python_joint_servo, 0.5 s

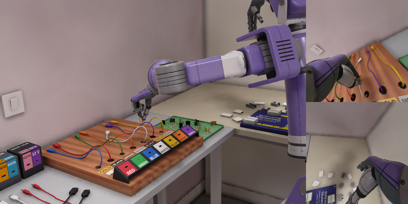R joints 132 26 -85 16 -100 107 -172, 561 -368 437, -44 18 -88, 83 -29 -48, 96, tips 15 -12 123, 21 106 124, 4 106 125, -13 107 122. L joints 86 78 -82 115 40 -71 82, 477 395 142, 5 3 -100, -83 -56 -6, 0, tips 15 -40 124, 16 -53 126, 7 -44 66, -10 -41 59. Torso joints 492. Base. Camera -763 1141 645, 80 -52 -29, -55 -83 -5
right.servo_j([2.312, 0.460, -1.477, 0.274, -1.749, 1.868, -2.997])
right.gripper.move(0.096)
right.move_thumb(0.015, -0.012, 0.123)
right.move_index(0.021, 0.106, 0.124)
right.move_middle(0.004, 0.106, 0.125)
right.move_ring(-0.013, 0.107, 0.122)
left.servo_j([1.507, 1.359, -1.424, 2.002, 0.701, -1.235, 1.429])
left.gripper.move(0.000)
left.move_thumb(0.015, -0.040, 0.124)
left.move_index(0.016, -0.053, 0.126)
left.move_middle(0.007, -0.044, 0.066)
left.move_ring(-0.010, -0.041, 0.059)
torso.move(0.492)
base.move(0.000, 0.000, 0.000)

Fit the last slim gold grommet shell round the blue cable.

right.servo_j([2.319, 0.454, -1.489, 0.263, -1.740, 1.866, -3.002])
left.servo_j([1.460, 1.763, -1.502, 1.914, 0.855, -0.696, 1.038])
left.move_thumb(0.016, -0.046, 0.122)
left.move_index(0.018, -0.047, 0.124)
torso.move(0.491)
